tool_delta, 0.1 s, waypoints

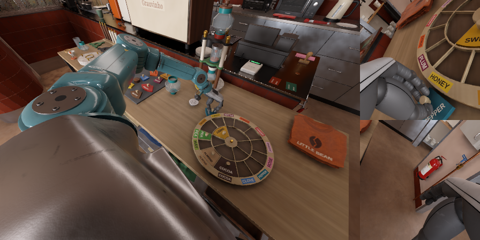R 490 319 -274, 0 100 0, 95 0 31, 96, tips 15 -12 123, 21 106 124, 4 106 125. L 184 494 468, 0 100 0, -100 0 3, 13, tips 15 -33 124, 24 -61 125, 7 -61 125. Base. Head 52 52. Camera 521, 0 78 62, 100 0 0

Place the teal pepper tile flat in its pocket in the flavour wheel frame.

R500500500t500500500 L500500501500500500496t500500501i500504500m500504500 B500500500 E499500
